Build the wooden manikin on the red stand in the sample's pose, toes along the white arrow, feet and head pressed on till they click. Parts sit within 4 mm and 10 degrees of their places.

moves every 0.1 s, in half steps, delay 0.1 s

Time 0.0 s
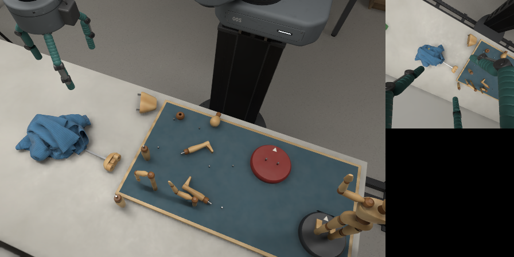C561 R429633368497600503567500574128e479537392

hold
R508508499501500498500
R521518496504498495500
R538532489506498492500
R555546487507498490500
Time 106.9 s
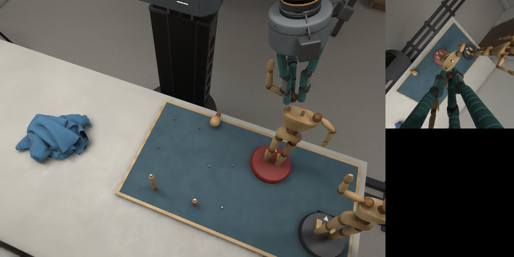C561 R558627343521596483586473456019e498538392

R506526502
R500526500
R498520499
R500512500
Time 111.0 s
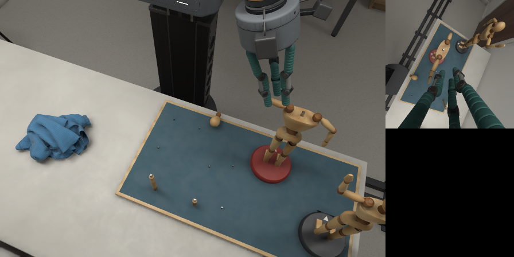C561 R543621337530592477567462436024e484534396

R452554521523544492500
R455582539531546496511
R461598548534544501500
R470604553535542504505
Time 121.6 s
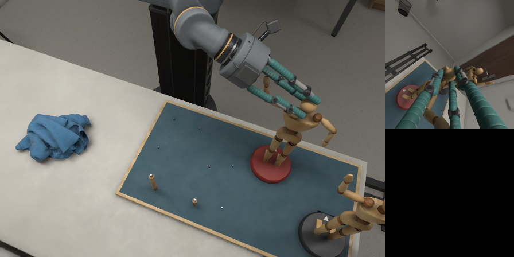C561 R565632341584543467539410484035e477564404

R503528500504500508500
hold
R500528500
hold
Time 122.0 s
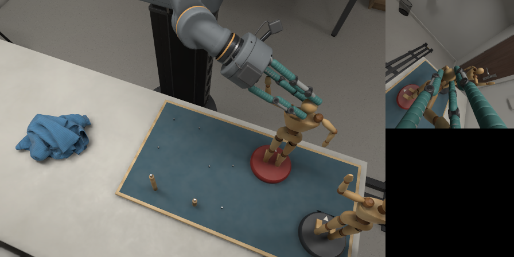C561 R565632341584544467540410483035e477564403

R500526500
R497516500502500501500
R496506502498500499500
R496504502
R499502502500500500500
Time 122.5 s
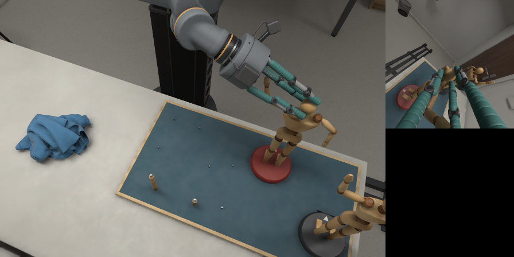C561 R565632341584542467539409483035e477565404

R500502500
hold
hold
R500502500500500500515
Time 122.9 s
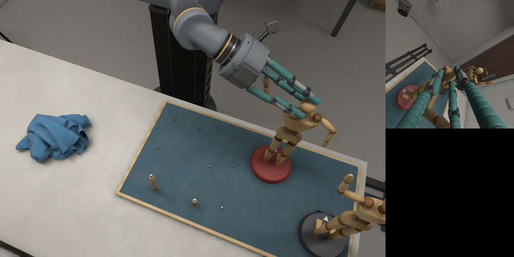C561 R565632341584542467539409483035e476565404

hold
hold
hold
hold
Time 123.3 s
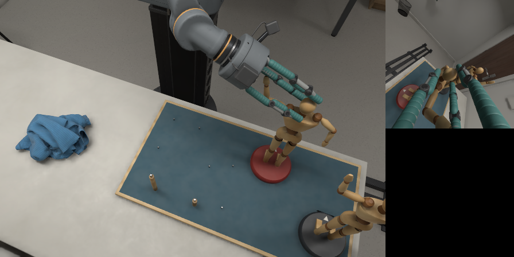C561 R565633341584542467539409483050e476565404

hold
hold
R493496502
R484492508e492482501
R472486511e484472505
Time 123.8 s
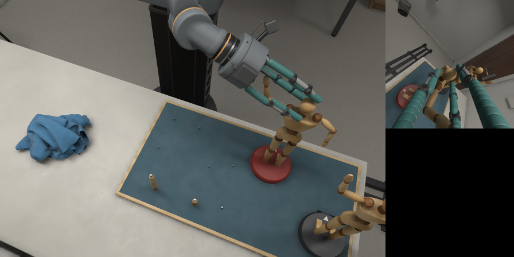C561 R564632341584542467539409483050e476564404

R462480514502500501505e477466510
R443464522e464452521
R428448529500500500528e453436529
R425432529
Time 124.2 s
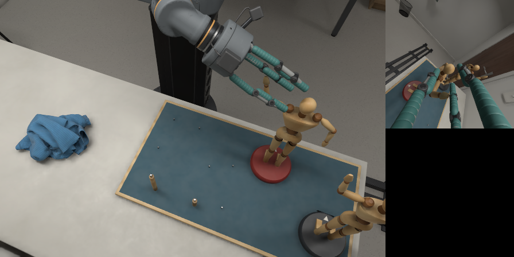C561 R553626345584543467539410483057e471556407

R434426528500498500519
R443432522
R453442519
R466458515
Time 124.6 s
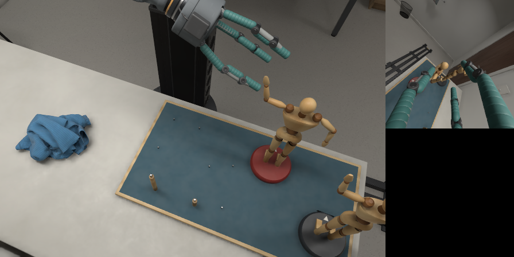C561 R539611351584542466539409483080e460543416

R478472509
R489486504
hold
hold
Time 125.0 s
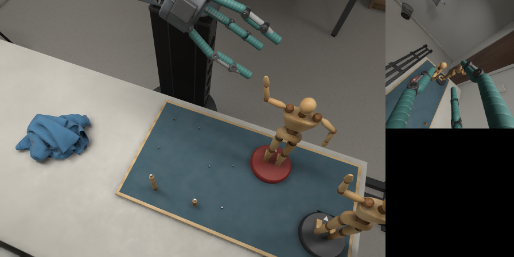C561 R535605353584542467539409483080e456538421

hold
hold
hold
hold
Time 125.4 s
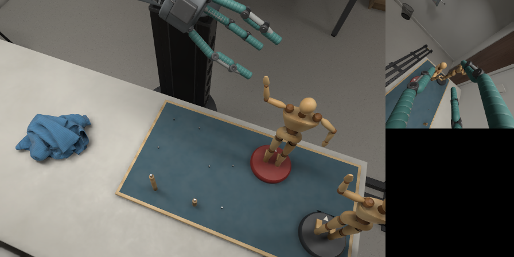C561 R535605353584542467539409483080e456538421

hold
hold
hold
hold
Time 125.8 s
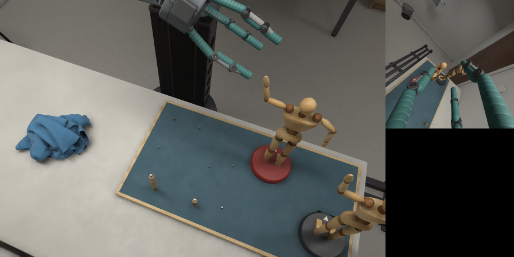C561 R535605353584542467539409483080e456538421

done
